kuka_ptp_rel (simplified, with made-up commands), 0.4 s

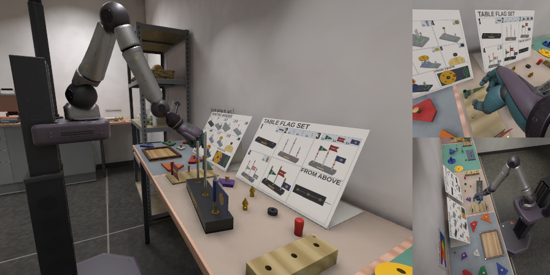R joints 60 40 17 119 -36 -22 50, 470 -268 143, 40 32 -86, 61 -79 -1, 25, tips 15 19 124, 15 74 126, 7 44 74, -10 40 66, -22 39 60. Torso joints 801. Base. Camera -15 -1025 353, 57 80 -19, 82 -58 0

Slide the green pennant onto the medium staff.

PTP_REL {A1 -7.42, A2 7.55, A3 -3.10, A4 -5.12, A5 6.36, A6 -3.01, A7 -3.63}
GRIP(25.7)
